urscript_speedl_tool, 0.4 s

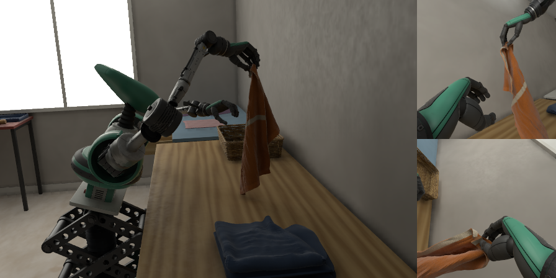R 157 105 1488, 67 74 3, 43 -42 80, 0, tips 21 46 121, 21 65 127, 4 57 125, -12 53 122, -27 56 109. L 75 324 1676, 47 53 -71, -68 73 9, 36, tips 15 -22 124, 21 -72 126, 4 -72 126, -12 -73 122, -28 -75 109. Base. Camera 1393, -1 24 97, 100 4 0

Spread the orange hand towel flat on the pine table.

speedl(in_tool([0.002, -0.002, 0.013, 0.00, 0.00, 0.00]), a=5) # right
rq_move(255) # right
set_thumb([0.000, 0.000, 0.000]) # right
set_index([0.000, 0.000, 0.000]) # right
set_middle([0.000, 0.000, 0.000]) # right
set_ring([0.000, 0.000, 0.000]) # right
set_little([0.000, 0.000, 0.000]) # right
speedl(in_tool([0.015, -0.006, 0.028, 0.15, 0.03, -0.50]), a=5) # left
rq_move(161) # left
set_thumb([0.000, 0.000, 0.000]) # left
set_index([0.000, 0.000, 0.000]) # left
set_middle([0.000, 0.000, 0.000]) # left
set_ring([0.000, 0.000, 0.000]) # left
set_little([0.000, 0.000, 0.000]) # left
set_base([0.000, 0.000, 0.000])
